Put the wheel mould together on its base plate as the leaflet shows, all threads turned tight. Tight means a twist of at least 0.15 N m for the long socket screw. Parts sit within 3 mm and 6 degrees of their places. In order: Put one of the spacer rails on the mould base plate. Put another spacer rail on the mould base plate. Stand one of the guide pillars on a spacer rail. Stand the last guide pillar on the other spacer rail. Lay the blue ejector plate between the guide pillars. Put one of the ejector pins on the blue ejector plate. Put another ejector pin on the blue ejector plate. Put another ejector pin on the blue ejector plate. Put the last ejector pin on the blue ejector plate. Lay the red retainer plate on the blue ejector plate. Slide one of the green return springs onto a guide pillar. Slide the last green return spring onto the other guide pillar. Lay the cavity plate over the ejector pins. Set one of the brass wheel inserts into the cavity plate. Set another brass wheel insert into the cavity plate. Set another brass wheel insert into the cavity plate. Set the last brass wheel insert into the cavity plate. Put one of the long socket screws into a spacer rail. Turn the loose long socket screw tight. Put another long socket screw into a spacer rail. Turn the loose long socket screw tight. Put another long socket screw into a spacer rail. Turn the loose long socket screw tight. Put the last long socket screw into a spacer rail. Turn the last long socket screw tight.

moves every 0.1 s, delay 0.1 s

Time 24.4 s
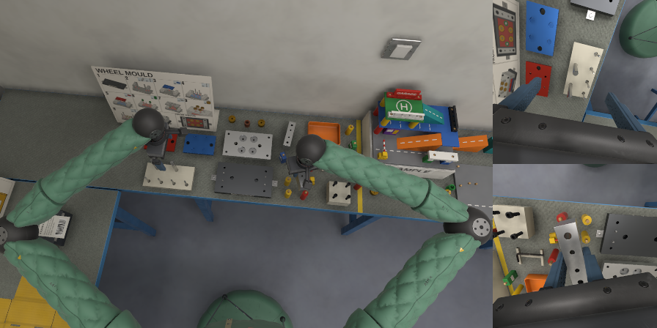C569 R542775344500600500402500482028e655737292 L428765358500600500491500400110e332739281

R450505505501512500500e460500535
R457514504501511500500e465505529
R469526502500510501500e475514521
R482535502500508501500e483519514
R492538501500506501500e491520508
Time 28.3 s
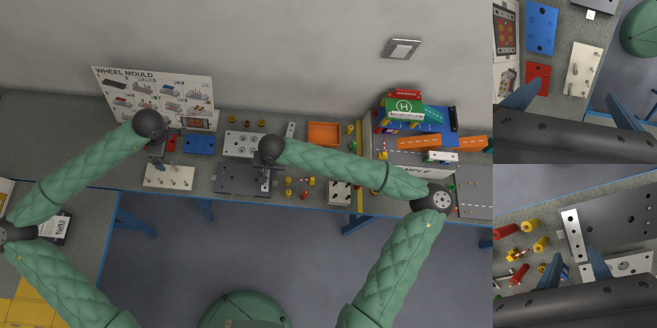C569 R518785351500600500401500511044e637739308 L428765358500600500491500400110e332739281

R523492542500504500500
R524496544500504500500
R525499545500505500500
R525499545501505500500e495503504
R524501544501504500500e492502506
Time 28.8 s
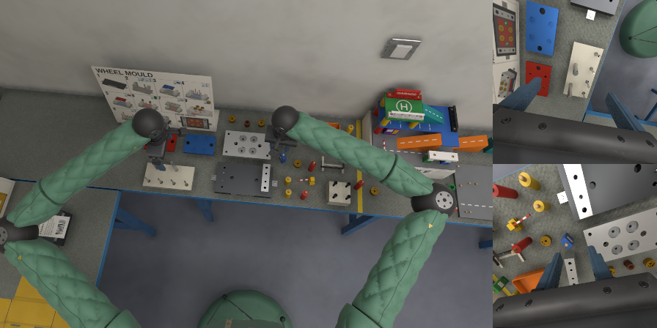C569 R529781373500600499402500519044e637738308 L428765358500600500491500400110e332739281

R523504543501504500500e491505507
R519513536501504500500e490510508
R515521528e490513508
R510527516e493515506
R506526508
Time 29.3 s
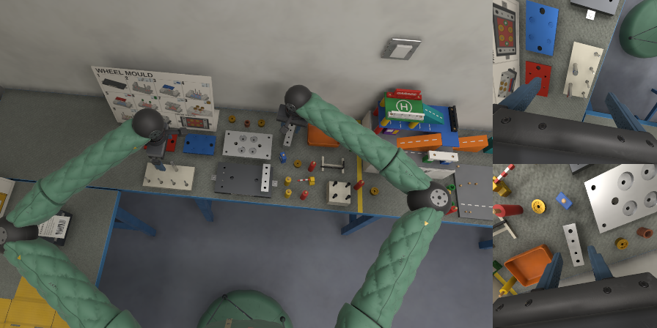C569 R540787393500600500403500525044e635740310 L428765358500600500491500400110e332739281

R503520503501501500500
R502512501
R501505499
hold
hold
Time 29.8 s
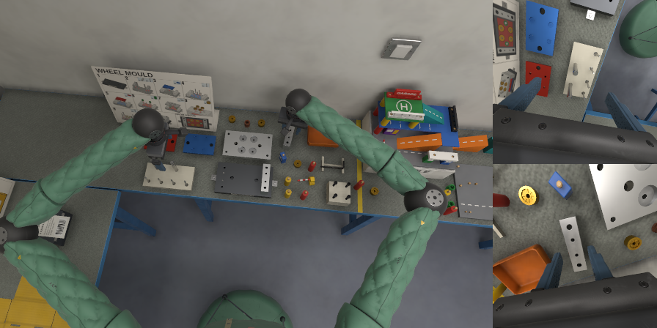C569 R541796396500600500403500526044e635745310 L428765358500600500491500400110e332739281

hold
hold
R500504499
R500511499
R500519498
R501521498
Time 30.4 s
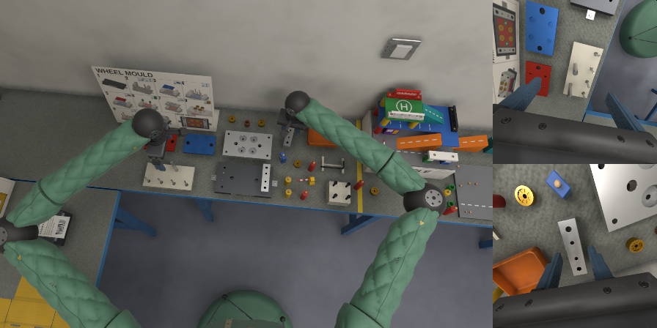C569 R541799396500600500403500526044e635746310 L428765358500600500491500400110e332739281

R501519498
R501511499
R501504499
R501501499
hold
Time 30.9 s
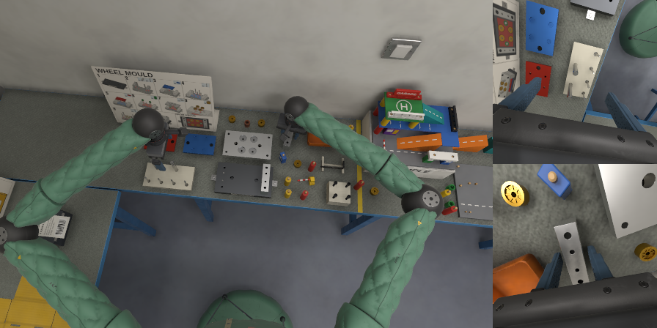C569 R541807395500600500403500526044e635750310 L428765358500600500491500400110e332739281

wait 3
R500498499500500500460
R500498499500500500460
R501498499500500500460
R501499499500500500472
hold
hold
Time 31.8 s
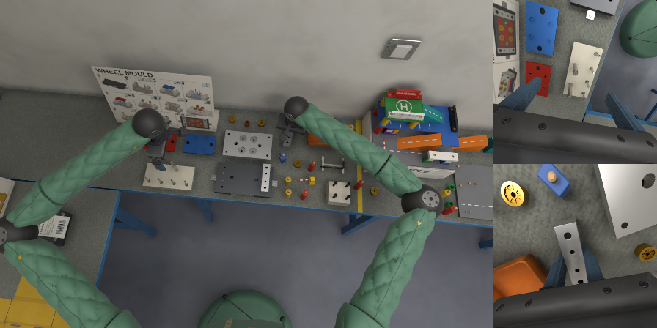C569 R541807395500600500403500526028e635750310 L428765358500600500491500400110e332739281

R501495499
R501488499e494496504
R500474499e495489503
R500460499e493483504
R499448498
R497445497
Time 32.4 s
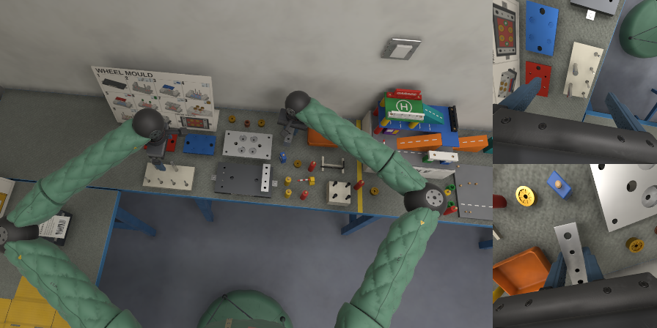C569 R541796395500600500403500526028e635745310 L428765358500600500491500400110e332739281

R491450493500499500500
R483462487
R472474480500498500500e485489509
R461484473500497500500e482492511
R456493469500496500500e479497513
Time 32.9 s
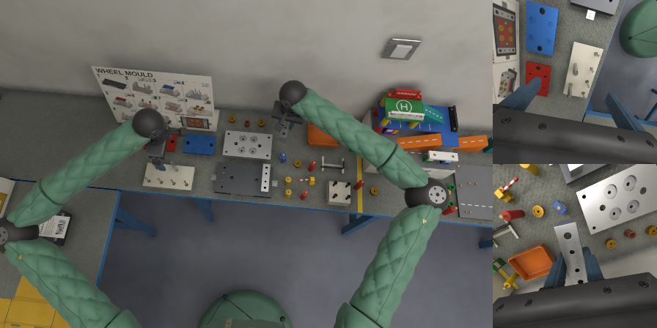C569 R532776389500600500403500524028e632736311 L428765358500600500491500400110e332739281

R455498468500497500500e477502514
R453497468500497501500e474500515
R454497467499497501500
R454498466499496500500
R454498467500496500500
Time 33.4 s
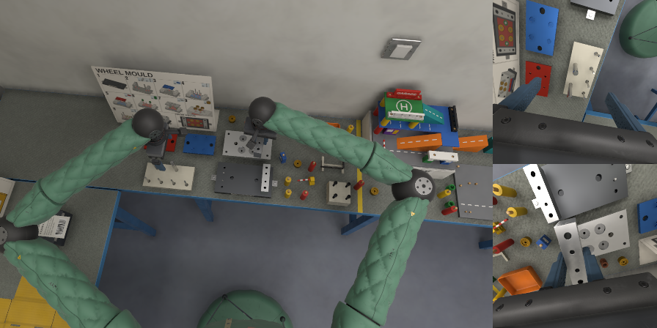C569 R508775373500600500402500518028e622734317 L428765358500600500491500400110e332739281

R454498468500497500500e468500515
R454498467500497501500e468499514
R456501468500496501500e467503514
R461508472500496500500e468506513
R469519478e474512511
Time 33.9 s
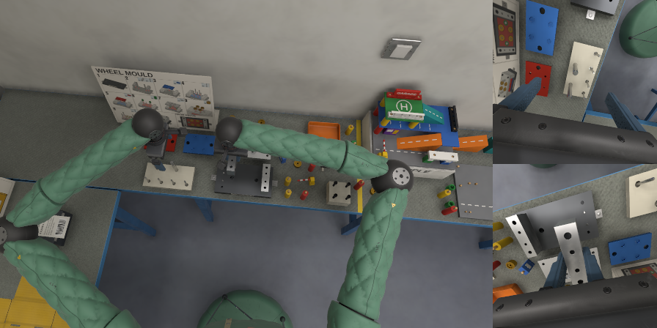C569 R484777357500600500401500512028e607732323 L428765358500600500491500400110e332739281

R477531483500498500500e481519509
R488537490e487524507
R496535495e495524504
R500528498e496520503
R501518499e497515502
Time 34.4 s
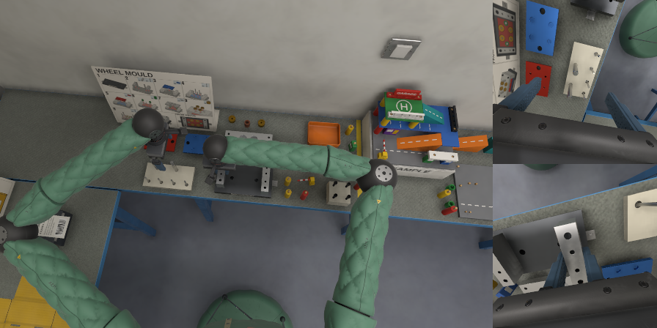C569 R475794351501600500400501509028e599740327 L428765358500600500491500400110e333739282

R501509498e499510501
R501503498e497506501
hold
hold
R501498499
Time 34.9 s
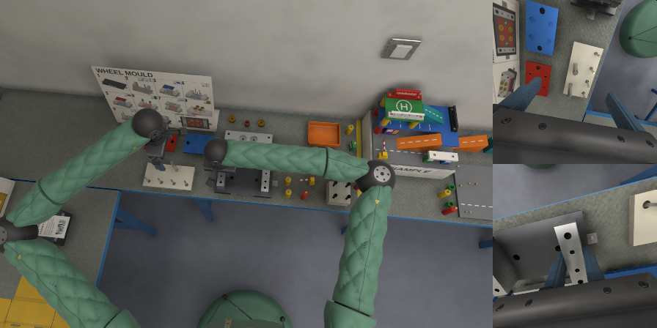C569 R475798351501600500400501509028e599743327 L428765358500600500491500400110e332739281

R501499499
R501502499
R501504499
R501505499
R501503499
R501503499
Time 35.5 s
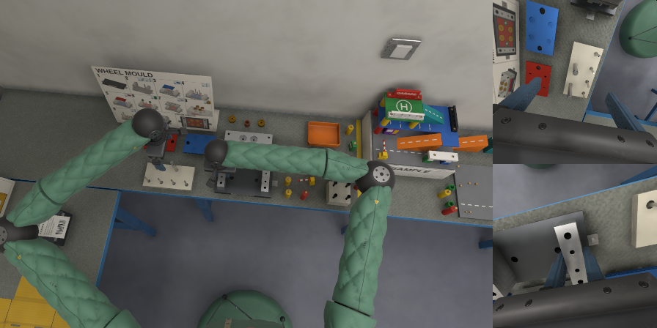C569 R475800351501600500400501509028e599744327 L428765358500600500491500400110e332739281

R501502499
hold
hold
R501500499500500500516 L501498499500500500460
L501498499500500500460
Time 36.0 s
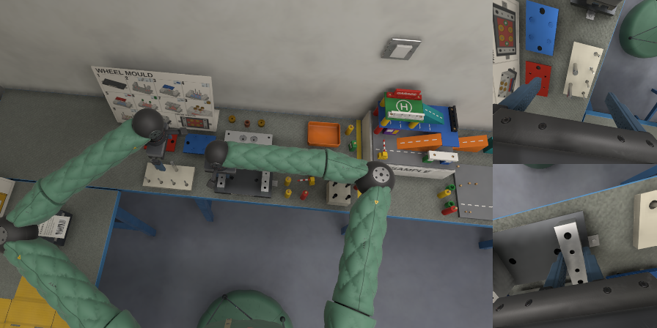C569 R475802351500600500400500509028e599745327 L428765358500600500491500400110e332739281

L501498499500500500460
L501498499500500500460
L501498498500500500463
hold
hold
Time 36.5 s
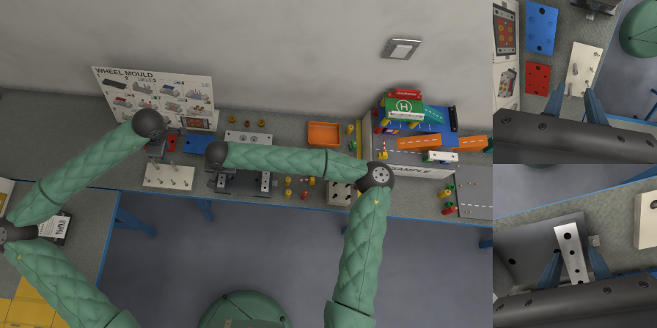C569 R475802351500600500400500509044e599745327 L428765358500600500491500400034e332739281

hold
R501495499 L501501500
R501488499 L501506500
R501477499 L501514499
R500464499 L501523499
R502454499500499500500e498478499 L501528499
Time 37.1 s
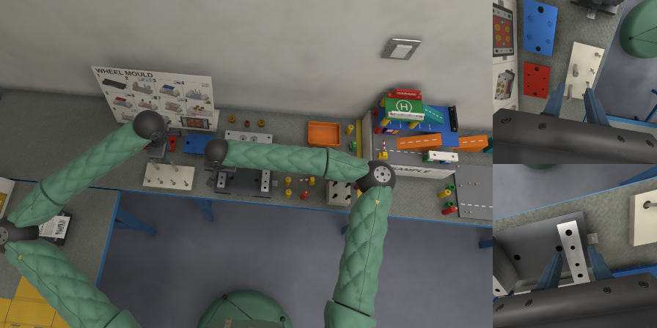C569 R475796351500600500400500509044e599743327 L428769358500600500491500400034e332740281

R506451499500497500500 L501525499501500500500
R515452499500495500500 L501520499
R527462498500494500500 L501512499
R539475498500493500500 L502506499
R548486497500491500500e540500484
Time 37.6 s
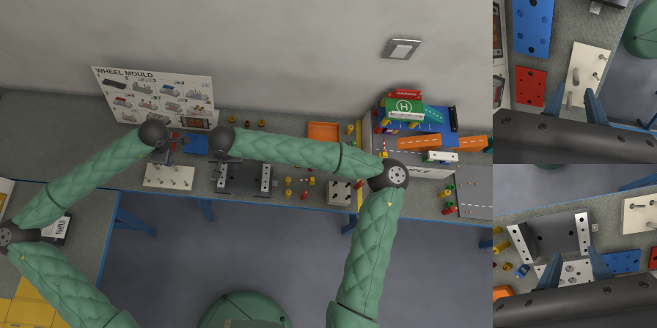C569 R483774350500600500400500502044e604732324 L428781358500600500491500400034e331746280

R553494497500490500500e544504481
R556497497500489500500e545509479
R554499497500489500500e543512478 L500499499
R554499497500490500500e541508476
R555499497500490499500
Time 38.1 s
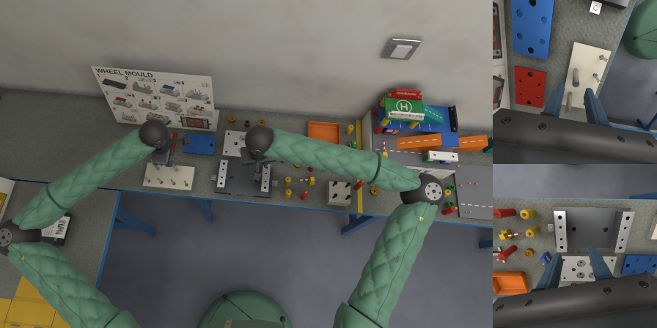C569 R510772349500600501401500483044e627733313 L428781358500600500491500400034e331746280

R554499497499490499500
R555499497499489500500
R554499497500490500500
R555499497500490500500e536508468
R554498497500490500500e534506467
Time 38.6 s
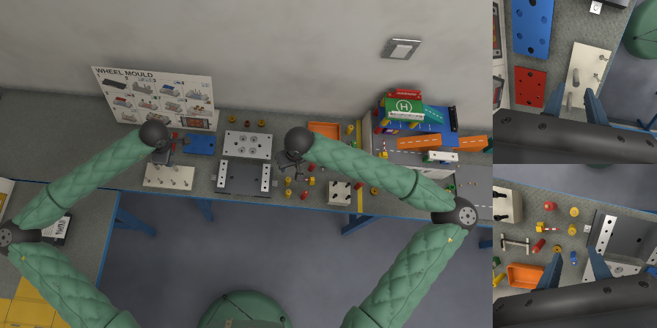C569 R538772348500600500406500465044e650737297 L428781358500600500491500400034e331746280

R556498497500489500500e532507466
R554499497500489499500e528508468
R553499497500490499500e526508468
R554498497500490499500e525508467
R553498497500490500500e523507467
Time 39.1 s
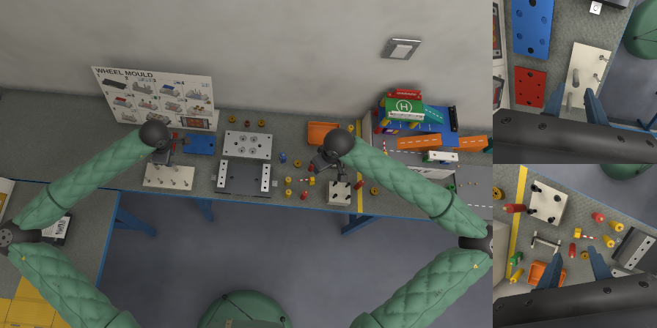C569 R567772347500600500415500448044e667740278 L428781358500600500491500400034e331746280

R554499497500490500500e521506467
R554499497500490500500e519507468
R554499497500489499500e517506469
R553499497500490499500e515504470
R553498497500490499500
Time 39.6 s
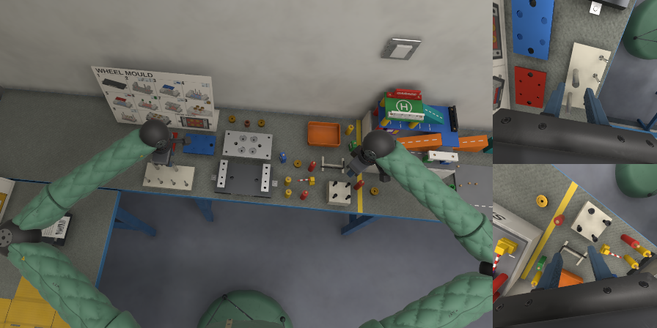C569 R595772346500600500426500432044e680743258 L429781358500600500491500400034e331746280

R553497497500490500500 L499498499
R553498497500490500500
R552499497500490499500
R553498498500489499500
R552498497500489500500e507501478
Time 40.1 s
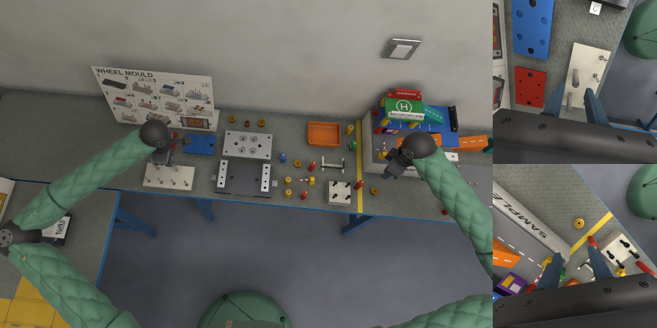C569 R624772345500600500440500420044e687746241 L429781358500600500491500400034e331746280

R553498497500490500500
R554498497501490499500
R553499497501490499500
R552498497500490499500
R553498497500489499500
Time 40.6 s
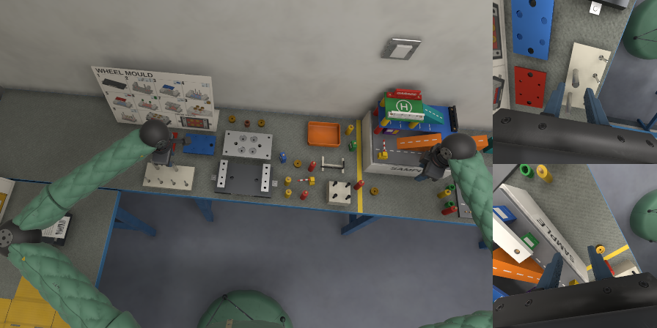C569 R652772345499600500456500410044e691747229 L429781358500600500491500400034e331746280

R553498497500490499500
R553498497500491500500
R553497497500493500500
R551498497501495499500
R546498497501496499500
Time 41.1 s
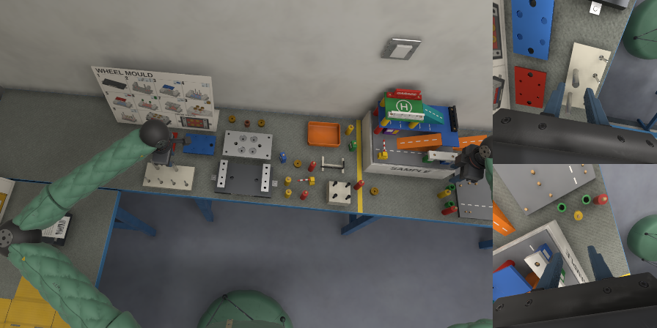C569 R680772344499600500471499404044e692748222 L429781358500600500491500400034e331746280

R537498498
R528498498
R518498498500500499500
R510497498
R503497499
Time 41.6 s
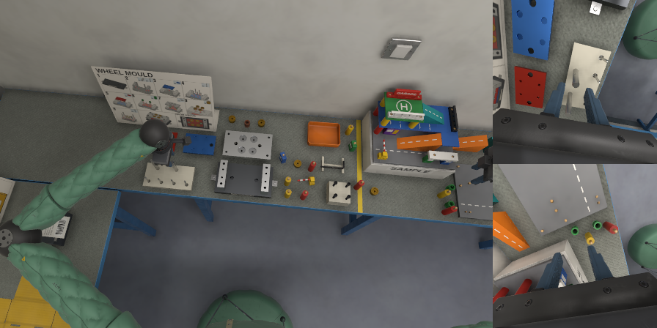C569 R696772343500600500474500404044e692748220 L429781358500600500491500400034e331746280

hold
hold
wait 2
R497498499
hold
hold
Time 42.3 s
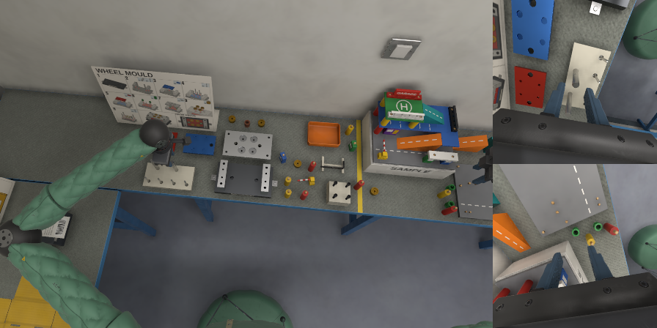C569 R696772343500600500474500404044e692748220 L429781358500600500491500400034e331746280

hold
L499505498
L499513498
L499521498
L500525498
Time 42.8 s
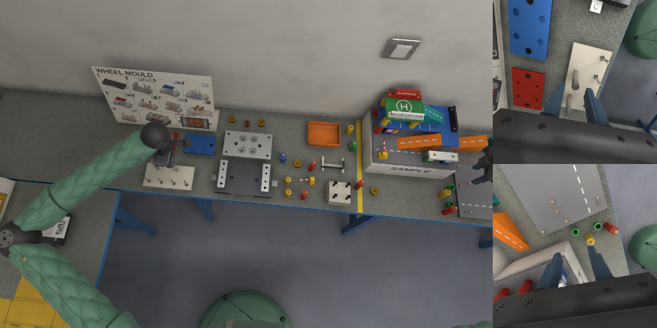C569 R696772343500600500474500404044e692748220 L429785358500600500491500400034e330747280

L500521498
L499514499e503504504
L499505499
hold
L499499499
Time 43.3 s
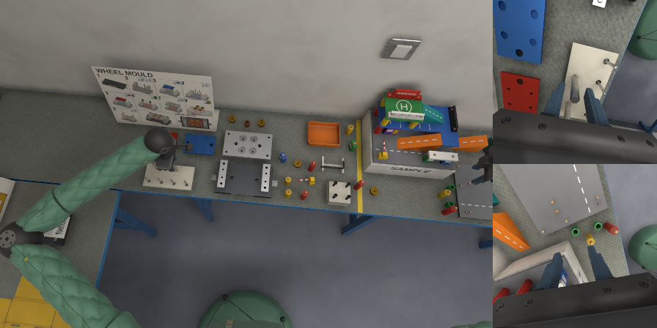C569 R696772343500600500474500404044e692748220 L429793357500600500491500400034e330750279

hold
hold
hold
L500499499500500500466
hold
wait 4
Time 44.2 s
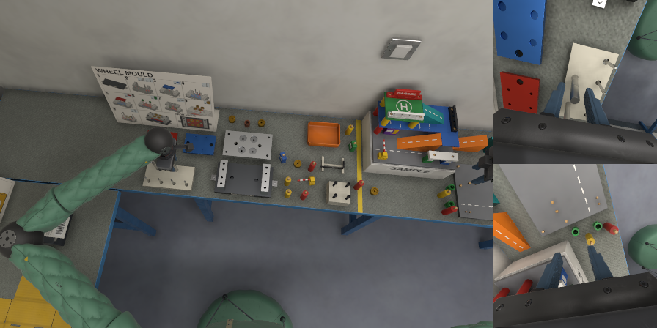C569 R696772343500600500474500404044e692748220 L429793357500600500491500400034e330750279

hold
hold
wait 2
L499496499
L499491499
L499483499
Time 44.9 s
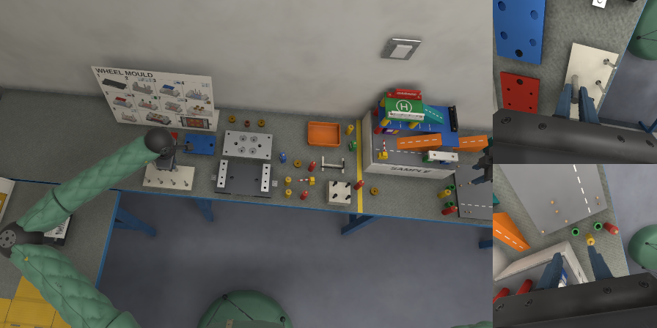C569 R696772343500600500474500404044e692748220 L429793357500600500491500400013e330750279

L499475499
L499465499
L500455499
L504451498e510481511
L511455498e513480514
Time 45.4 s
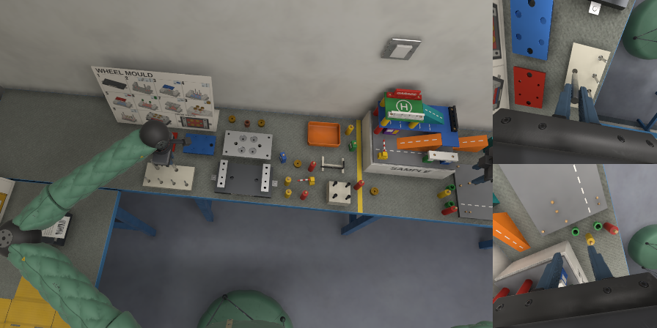C569 R696772343500600500474500404044e692748220 L429779357500600500491500400013e331745280

L522464497
L535476495
L544486493
L550494492
L552497492e534495532
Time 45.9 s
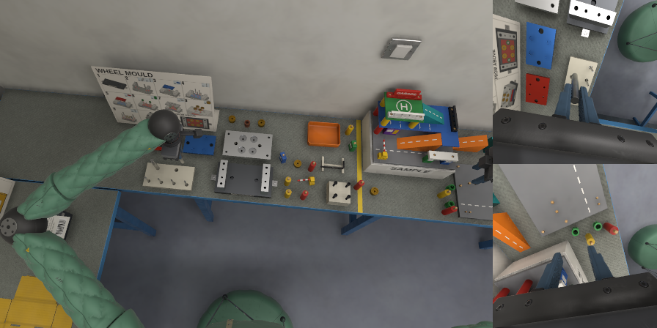C569 R696772343500600500474500404044e692748220 L443763356500600500491500400013e339738289

R498497499 L553498492e537493532
L553498492
L553499492
L552499492
L552499492
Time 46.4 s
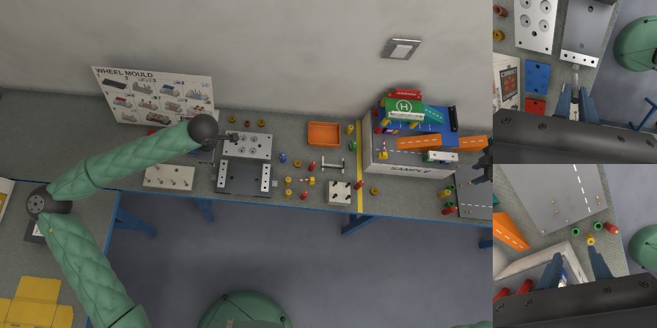C569 R696772343500600500474500404044e692748220 L471763352500600500491500400013e357734304

L553499492e545495527
Re498497506 L552500492
L548505492
L540514493
L529527495
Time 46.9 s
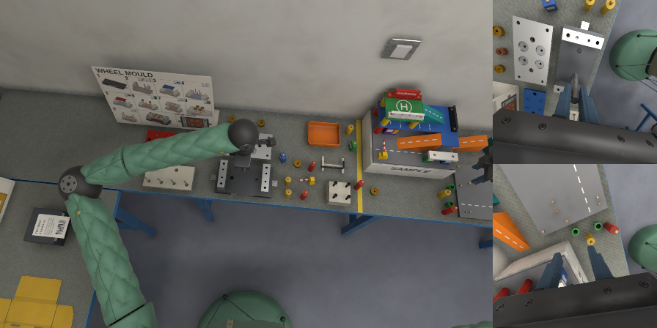C569 R696772343500600500474500404044e692747220 L498764349500600500491500400013e378731317

L518536497
L508539497
L502535498
L500528499
L499517499
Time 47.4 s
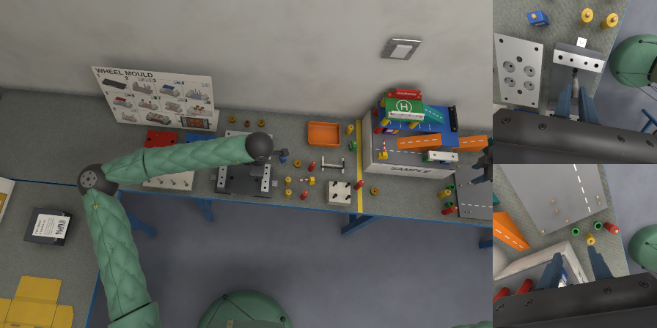C569 R696772343500600500474500404044e692747220 L507782348500600500491500400013e384740321

L499508499
hold
hold
hold
L499502499
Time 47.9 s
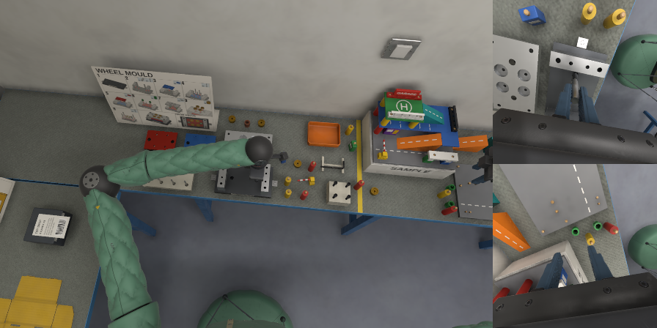C569 R696772343500600500474500404044e692747220 L508787348500600500491500400013e384744321

L500506498
L500509498
L500508499
L499507499
L499506499
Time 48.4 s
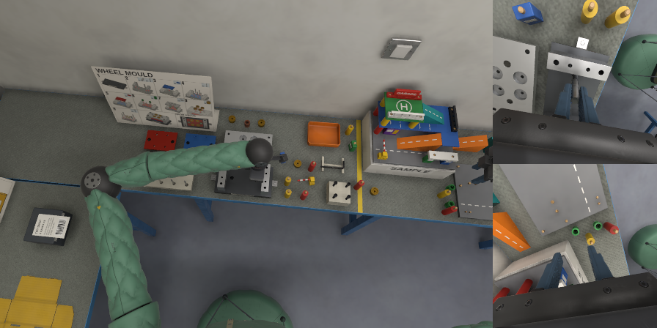C569 R696772343500600500474500404044e692747220 L508791348500600500491500400013e384746321

hold
hold
hold
L499500499500500500521
hold
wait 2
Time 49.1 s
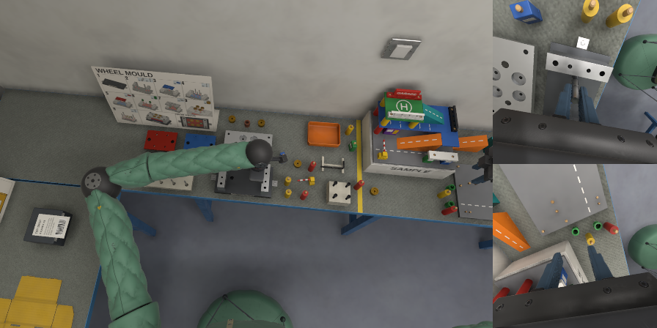C569 R696772343500600500474500404044e692747220 L508793348500600500491500400018e384747321

L499497499
L500491499
L499484499
L496475499
L491471500
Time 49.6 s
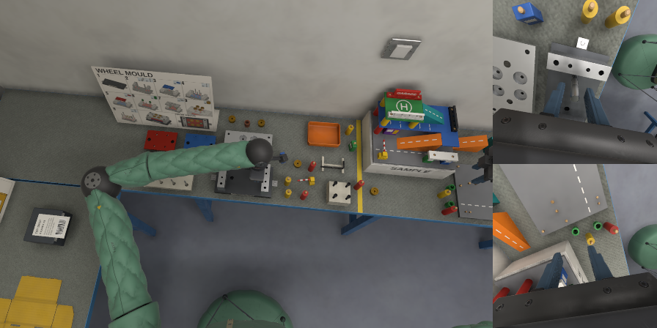C569 R696772343500600500474500404044e692747220 L508790348500600500491500400034e384745321

L480477501
L468486503
L456494505e470500485
L448497505e465502481
L445499506e462503478
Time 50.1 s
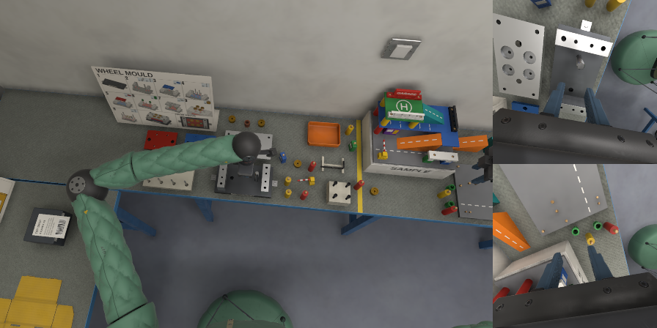C569 R696772343500600500474500404044e692747220 L496781349500600500491500400034e374741316

L444499506
L446499505
L444499506
L443499506
L445498506
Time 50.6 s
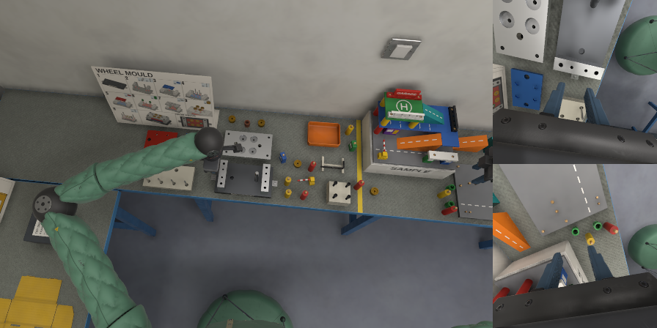C569 R696772343500600500474500404044e692748220 L467781353500600500491500400034e352743302

L445498506e471502473
L445498506e473502473
L444499505e474501472
L444499505
L445499506
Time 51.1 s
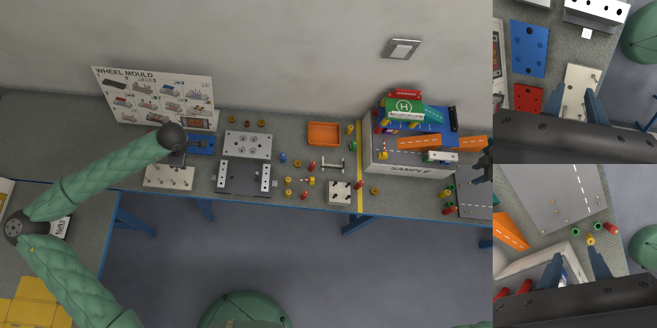C569 R696772343500600500474500404044e692748220 L439781356500600500491500400034e335744285

L448499506
L454499505
L463499504
L475499502
L484499501
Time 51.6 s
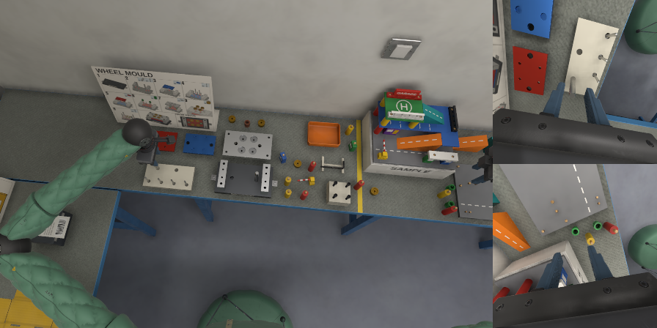C569 R696772343500600500474500404044e692748220 L414781359500600500491500400034e324746271

L492499500
hold
hold
hold
L499505499
L499513499
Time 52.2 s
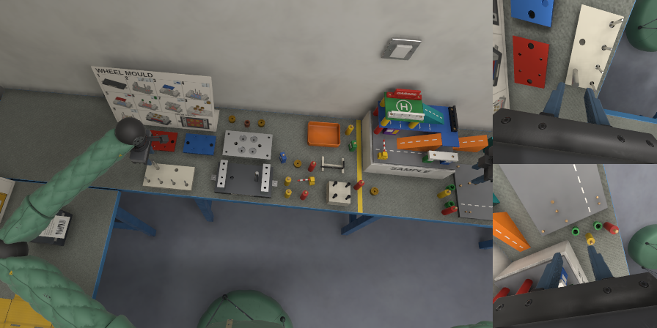C569 R696772343500600500474500404044e692748220 L410781359500600500491500400034e323746269

L499521498e502507503
L499525498e502508503
L500520499e501506502
L500514499
L500506499
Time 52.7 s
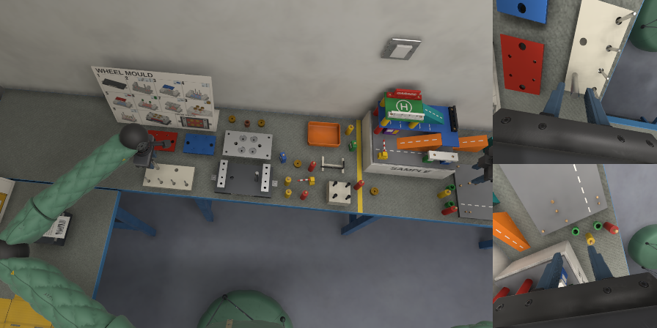C569 R696772343500600500474500404044e692748220 L410791359500600500491500400034e322749268

hold
L499499499
hold
L499499499500500500466
hold
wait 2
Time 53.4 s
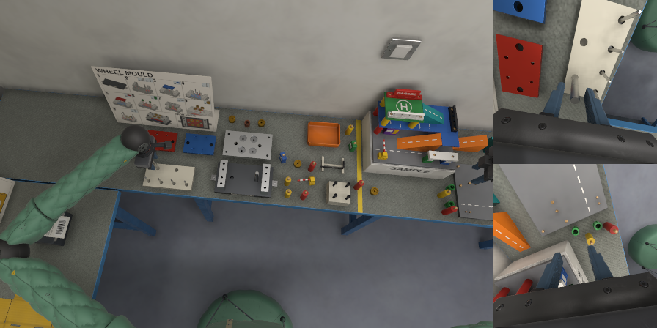C569 R696772343500600500474500404044e692748220 L410793359500600500491500400034e322750268

hold
hold
L499498499
L499493499
L499487499
L499479499
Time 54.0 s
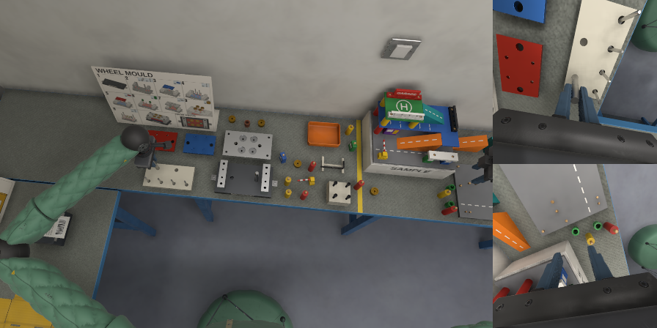C569 R696772343500600500474500404044e692748220 L410792359500600500491500400013e322749268

L500470499
L500459499
L501451499
L507453498e510482513
L517460497
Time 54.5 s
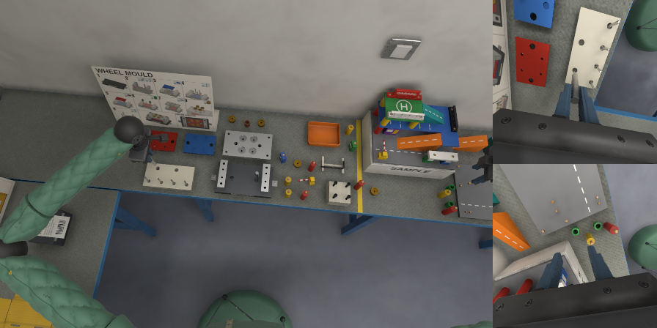C569 R696772343500600500474500404044e692748220 L410776359500600500491500400013e324744270

L530472495
L540482494
L548491493
L551496492e527493532
L552499491
